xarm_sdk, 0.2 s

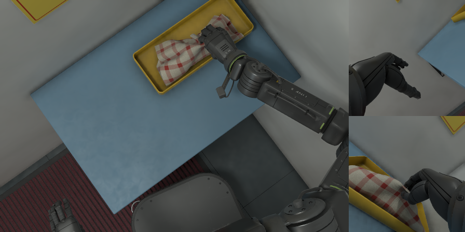R 544 -250 91, 42 10 -90, 88 21 43, 4, tips 14 33 102, 17 49 104, 3 51 104, -10 60 101, -23 50 92. L 268 252 91, 45 8 -89, -89 -8 -46, 74, tips 13 5 105, 18 -80 107, 3 -83 105, -11 -83 102, -23 -82 89. Base. Camera 257 -40 1296, 12 -4 -99, -40 -92 -1
right.set_servo_cartesian([543.6, -249.7, 91.2, 154.5, 0.0, 103.6])
right.set_gripper_position(42)
right.move_thumb(13.6, 33.2, 101.8)
right.move_index(17.4, 48.9, 104.4)
right.move_middle(3.4, 50.6, 104.1)
right.move_ring(-10.4, 59.7, 101.5)
right.move_little(-23.3, 49.9, 92.0)
left.set_servo_cartesian([267.7, 252.3, 90.9, -152.7, 2.1, -83.9])
left.set_gripper_position(778)
left.move_thumb(12.7, 5.0, 104.7)
left.move_index(17.8, -79.7, 106.9)
left.move_middle(3.3, -83.1, 105.5)
left.move_ring(-10.8, -83.3, 102.4)
left.move_little(-23.2, -82.1, 88.8)
base.move(0.0, 0.0, 0.0)

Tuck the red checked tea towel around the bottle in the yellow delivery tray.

right.set_servo_cartesian([543.2, -250.1, 91.0, 154.0, 0.1, 103.6])
right.set_gripper_position(138)
right.move_thumb(12.6, 24.2, 104.1)
right.move_index(17.7, 50.3, 105.1)
right.move_middle(3.3, 51.0, 105.3)
right.move_ring(-10.3, 60.1, 102.3)
right.move_little(-23.3, 47.6, 92.0)
left.set_gripper_position(783)
left.move_thumb(12.6, 4.6, 104.4)
left.move_index(17.3, -83.3, 105.6)
left.move_middle(3.5, -83.0, 105.2)
left.move_ring(-10.9, -82.7, 102.7)
left.move_little(-23.5, -82.4, 88.8)
